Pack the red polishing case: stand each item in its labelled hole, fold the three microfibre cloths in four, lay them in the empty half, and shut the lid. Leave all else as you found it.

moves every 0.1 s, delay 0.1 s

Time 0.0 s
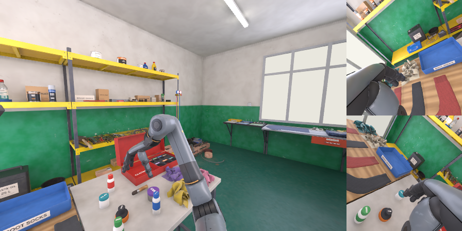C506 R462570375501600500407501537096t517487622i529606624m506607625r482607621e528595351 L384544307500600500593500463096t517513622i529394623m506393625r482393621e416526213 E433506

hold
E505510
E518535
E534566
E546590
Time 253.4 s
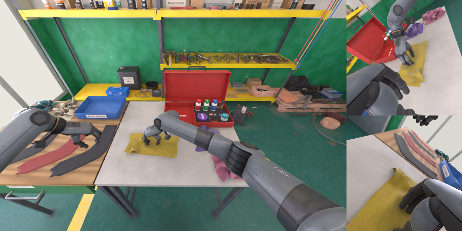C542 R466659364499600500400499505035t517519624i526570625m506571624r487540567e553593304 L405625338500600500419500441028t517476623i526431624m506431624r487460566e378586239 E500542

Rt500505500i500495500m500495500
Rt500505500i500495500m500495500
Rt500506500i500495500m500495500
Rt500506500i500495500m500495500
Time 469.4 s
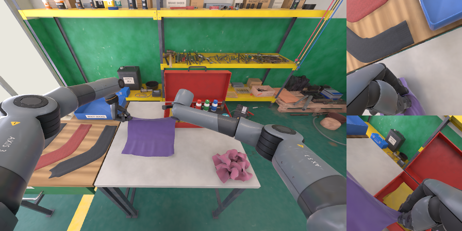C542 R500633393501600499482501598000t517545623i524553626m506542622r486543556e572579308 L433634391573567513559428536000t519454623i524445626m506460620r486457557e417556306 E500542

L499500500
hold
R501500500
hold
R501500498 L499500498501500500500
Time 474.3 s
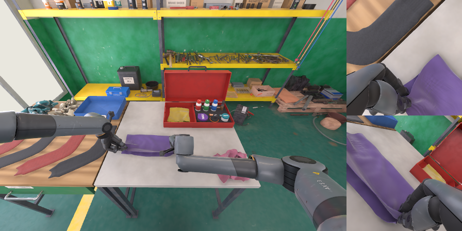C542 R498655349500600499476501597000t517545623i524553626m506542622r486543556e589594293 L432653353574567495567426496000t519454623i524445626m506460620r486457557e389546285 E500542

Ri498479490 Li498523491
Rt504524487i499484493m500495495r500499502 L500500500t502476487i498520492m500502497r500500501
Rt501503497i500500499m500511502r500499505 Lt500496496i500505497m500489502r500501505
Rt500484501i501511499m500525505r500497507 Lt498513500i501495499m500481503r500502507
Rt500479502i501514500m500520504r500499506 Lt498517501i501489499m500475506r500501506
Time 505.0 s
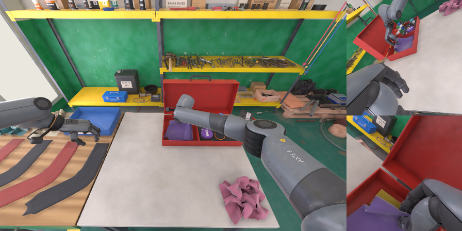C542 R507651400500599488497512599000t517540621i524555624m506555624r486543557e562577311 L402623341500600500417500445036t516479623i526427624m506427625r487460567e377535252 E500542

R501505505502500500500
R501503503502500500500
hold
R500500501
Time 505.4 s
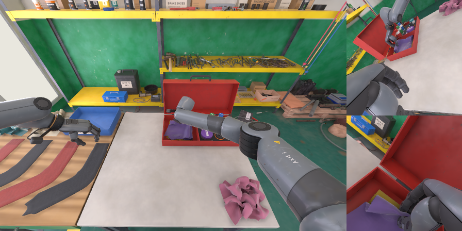C542 R508653402500600491497509600000t517540621i524555624m506555624r486543557e560578311 L402623341500600500417500445036t516479623i526427624m506427625r487460567e377535252 E500542

hold
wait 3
Rt504525489i499486494m500487493
Rt502510496i500496498m500497497r500498504
Rt501492501i501509500m500509500r500497507
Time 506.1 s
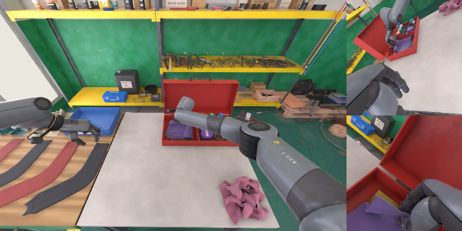C542 R507653402500600491497509600000t517540621i524555624m506555624r486543557e560578311 L402623341500600500417500445036t516479623i526427624m506427625r487460567e377535252 E500542

Rt500486503i501513501m500513501r500499505
Rt500483503i501513501m500513502r500500506
Rt499490502i501507501m500507501r500500504
Rt500497500i500502500m500501500
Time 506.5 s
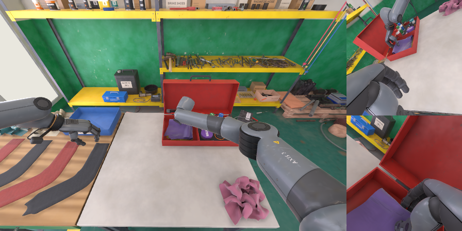C542 R507653402500600491497509600025t517526624i525568625m506568625r487541565e560578311 L402623341500600500417500445036t516479623i526427624m506427625r487460567e377535252 E500542

Ri500499500
hold
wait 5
R500497500
R500494500
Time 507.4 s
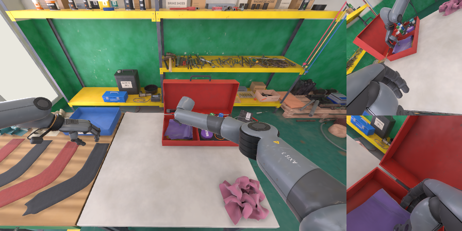C542 R507652402500600491497509600026t517525624i525568625m506568625r487541566e560578311 L402623341500600500417500445036t516479623i526427624m506427625r487460567e377535252 E500542

R500489499501500500500
R500484499502500500500
R501480499502500500500e512488503
R501479497502500500500
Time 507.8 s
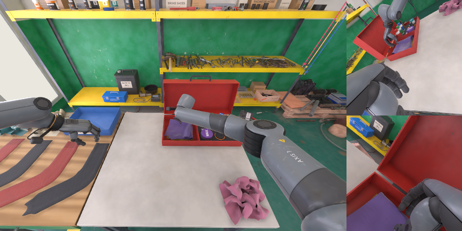C542 R507646402500600493497507600026t517525624i525568625m506568625r487541566e564575311 L402623341500600500417500445036t516479623i526427624m506427625r487460567e377535252 E500542

R500479493
R500480489501500500500
R500483485502500500500
R500485483
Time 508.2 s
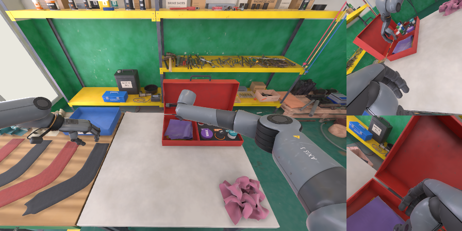C542 R508637398500600496497504600026t517525624i525568625m506568625r487541566e572571311 L402623341500600500417500445036t516479623i526427624m506427625r487460567e377535251 E500542

R500486482501500500500
R500486482
R500486482501500500500
R500486483
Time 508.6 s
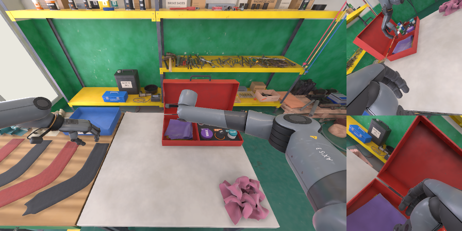C542 R508630389500600499498501600026t517525624i525568625m506568625r487541566e580569309 L402623341500600500417500445036t516479623i526427624m506427625r487460567e377535251 E500542

R500487484501500499500e511492497
R500490486e509490498
R500493491500499500500e507494498
R500495495
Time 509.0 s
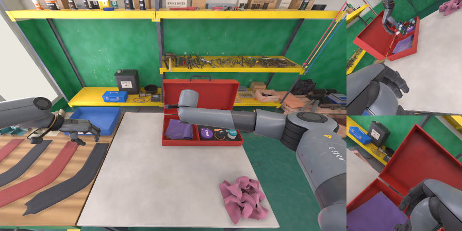C542 R508626384500600500497500600026t517525624i525568625m506568625r487541566e584565308 L402623341500600500417500445036t516479623i526427624m506427625r487460567e377535252 E500542

hold
R500500499
hold
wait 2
B493500500
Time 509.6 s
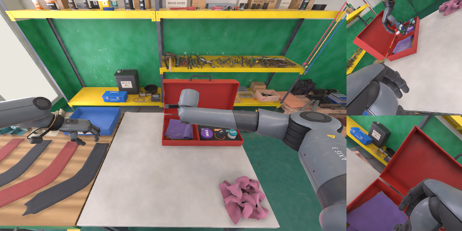C542 R508626383500600500497500600026t517525624i525568625m506568625r487541566e585565308 L402623341500600500417500445036t516479623i526427624m506427625r487460567e377535251 E500542

B480500500
B467500500
R500495494 B456500500
B447500500
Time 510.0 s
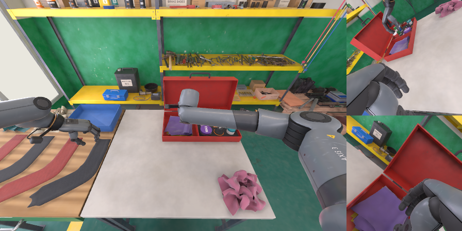C542 R508626383500600499497501600026t517525624i525568625m506568625r487541566e585565307 L402623341500600500417500445036t516479623i526427624m506427625r487460567e377535250 E500542

B442500500
B440500500
B441500500
B445500500
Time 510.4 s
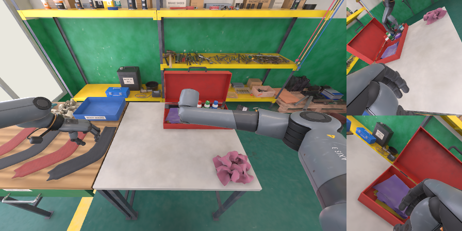C542 R508626383500600500497500600026t517525624i525568625m506568625r487541566e585565308 L402623341500600500417500445036t516479623i526427624m506427625r487460567e377535251 E500542

B453500500
B463500500
B476500500
hold
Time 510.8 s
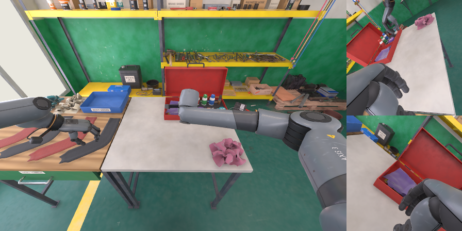C542 R508625384500600500497500600026t517525624i525568625m506568625r487541566e585565310 L402623342500600501417501444036t516479623i526427624m506427625r487460567e377535253 E500542

hold
hold
hold
hold
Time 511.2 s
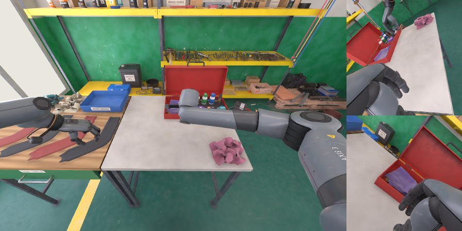C542 R508626383500600499497501600026t517525624i525568625m506568625r487541566e585565307 L402623341500600500417500445036t516479623i526427624m506427625r487460567e377535250 E500542

hold
hold
hold
hold
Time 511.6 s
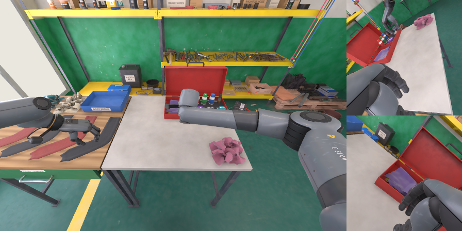C542 R508626383500600500497500600026t517525624i525568625m506568625r487541566e585565308 L402623341500600500417500445036t516479623i526427624m506427625r487460567e377535251 E500542

R501500499
R502502497499499501500
R505505495497499502500e506509495
R508508494496498503500e510513492
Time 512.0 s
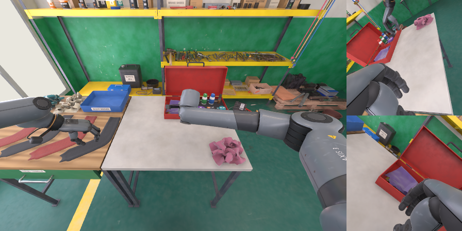C542 R509627382499600497496502600026t517525624i525568625m506568625r487541566e586567307 L402623342500600500417500445036t516479623i526427624m506427625r487460567e377535252 E500542

R512511492495498505500e514514489
R515512490494497506500e516518486
R520512488494497506500e519520482
R524513486495496507500e521521479
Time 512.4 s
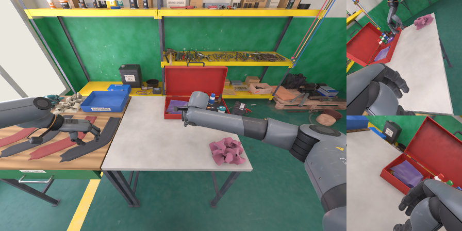C542 R517632377490599488490511599026t517525624i525568625m506568625r487541566e593575301 L402623341500600500417500445036t516479623i526427624m506427625r487460567e377535251 E500542

R529513486495496507500e523521474
R534512485496496507500e523521471
R539511484497496507500e524519467
R544510482498497506500e525517462
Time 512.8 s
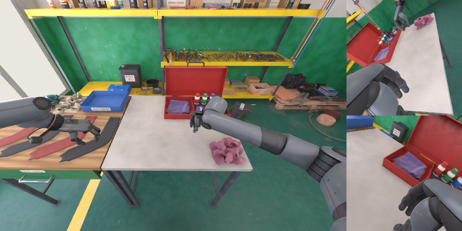C542 R530637371481597482484515597026t517525624i525568625m506568625r487541566e604583288 L402623341500600500417500445036t516479623i526427624m506427625r487460567e377535251 E500542

R547508481500497505500e524514459
R550507479502496504500e523510457
R552504478503496502500e521506456
R552502477504496499500e519501457
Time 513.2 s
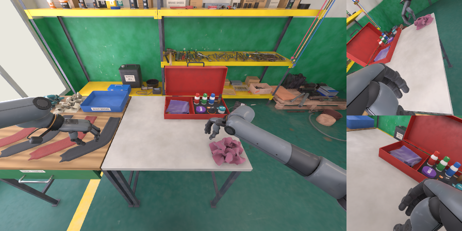C542 R552640363476596483478511597026t517525624i525568625m506568625r487541566e615588269 L402623341500600500417500445036t516479623i526427624m506427625r487460567e377535252 E500542

R551500477505495498500e518496458
R548497476505495496500e515494460
R544494476505495495500e513490463
R539493477505494494500e511487467
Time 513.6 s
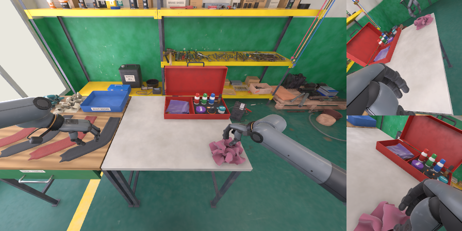C542 R574638353482598490471504596026t517525624i525568625m506568625r487541566e622585251 L402623341500600500417500445036t516479623i526427624m506427625r487460567e377535251 E500542

R534492479504494493500e509486471
R529492481504494493500e507485475
R524492483504493493500e505486479
R519492486503494494500e504486483
